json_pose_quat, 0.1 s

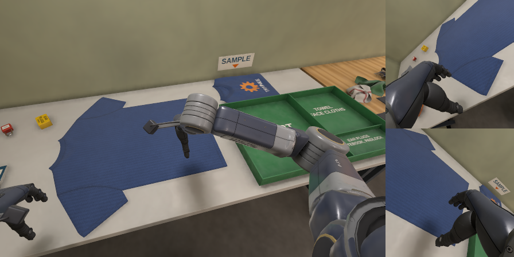R 505 -95 199, 0 0 -100, 100 0 0, 86, tips 15 -3 125, 21 97 126, 4 99 126, -12 97 122, -28 100 105. L 381 304 181, 0 0 -100, -100 0 0, 76, tips 15 -4 127, 21 -93 127, 4 -99 126, -12 -97 122, -28 -98 105. Base. Head -15 45. Camera 112 -21 659, 68 -18 -71, -26 -97 0
{"right": {"position": [0.505, -0.095, 0.199], "rotation": [0.001, -0.707, -0.707, 0.000], "gripper": 0.086, "thumb": [0.015, -0.003, 0.125], "index": [0.021, 0.097, 0.126], "middle": [0.004, 0.099, 0.126], "ring": [-0.012, 0.097, 0.122], "little": [-0.028, 0.100, 0.105]}, "left": {"position": [0.381, 0.304, 0.181], "rotation": [0.002, 0.707, -0.707, -0.001], "gripper": 0.076, "thumb": [0.015, -0.004, 0.127], "index": [0.021, -0.093, 0.127], "middle": [0.004, -0.099, 0.126], "ring": [-0.012, -0.097, 0.122], "little": [-0.028, -0.098, 0.105]}, "base": [0.000, 0.000, 0.000], "head": [-0.263, 0.784]}

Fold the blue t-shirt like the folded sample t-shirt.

{"right": {"position": [0.511, -0.129, 0.186], "rotation": [0.000, -0.707, -0.707, 0.001], "gripper": 0.078, "thumb": [0.015, 0.003, 0.124], "index": [0.021, 0.094, 0.125], "middle": [0.004, 0.092, 0.125], "ring": [-0.012, 0.092, 0.122], "little": [-0.028, 0.094, 0.108]}, "left": {"position": [0.385, 0.296, 0.169], "rotation": [0.001, 0.707, -0.707, 0.000], "gripper": 0.079, "thumb": [0.015, -0.001, 0.125], "index": [0.021, -0.094, 0.125], "middle": [0.004, -0.092, 0.126], "ring": [-0.012, -0.092, 0.122], "little": [-0.027, -0.092, 0.108]}}
